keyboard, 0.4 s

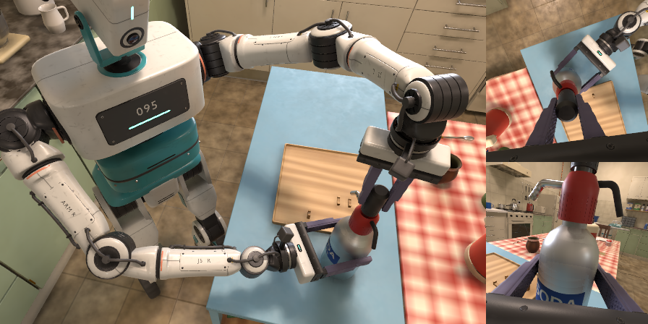R 273 727 345, 96 10 25, 26 0 -97, 96. L 263 545 344, 1 100 0, -93 1 38, 34. Base. Camera 1677, 0 78 63, 100 0 0

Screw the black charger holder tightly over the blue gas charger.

R> x10 L> s1 e46 x34
